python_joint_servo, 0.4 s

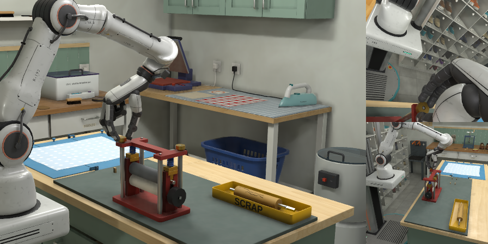R joints -4 22 90 -24 124 167, 499 81 239, 0 0 -100, -88 48 0, 18, tips 20 46 177, 33 86 178, 8 86 178, -15 61 79, -31 59 72. Torso joints 578. Base. Camera -561 -1324 660, 67 71 -21, 73 -68 1
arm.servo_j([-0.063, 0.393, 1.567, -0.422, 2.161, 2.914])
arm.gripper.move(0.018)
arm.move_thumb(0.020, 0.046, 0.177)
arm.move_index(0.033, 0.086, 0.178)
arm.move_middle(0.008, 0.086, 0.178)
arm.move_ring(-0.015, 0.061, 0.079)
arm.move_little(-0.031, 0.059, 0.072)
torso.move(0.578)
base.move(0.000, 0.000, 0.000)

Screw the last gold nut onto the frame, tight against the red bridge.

arm.servo_j([-0.076, 0.401, 1.556, -0.462, 2.187, 2.854])
arm.gripper.move(0.020)
arm.move_thumb(0.020, 0.045, 0.177)
arm.move_index(0.033, 0.087, 0.178)
arm.move_middle(0.008, 0.087, 0.178)
arm.move_ring(-0.014, 0.060, 0.080)
arm.move_little(-0.030, 0.059, 0.073)
